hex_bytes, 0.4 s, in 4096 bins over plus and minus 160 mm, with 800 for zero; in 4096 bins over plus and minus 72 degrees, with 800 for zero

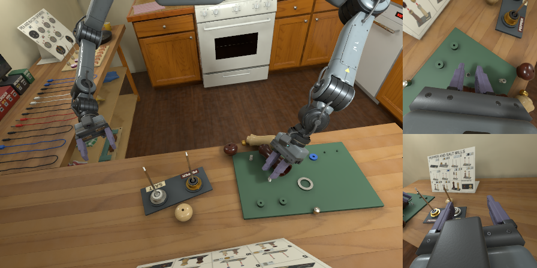R -382 499 450, 45 18 -87, -89 0 -46, 78. L 158 612 407, -53 80 -28, -47 0 88, 27. Base. Camera 686, -8 71 70, 99 11 0

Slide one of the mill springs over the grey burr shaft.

8008008008008008002B97F97FE80B7FB803801B5B800800800
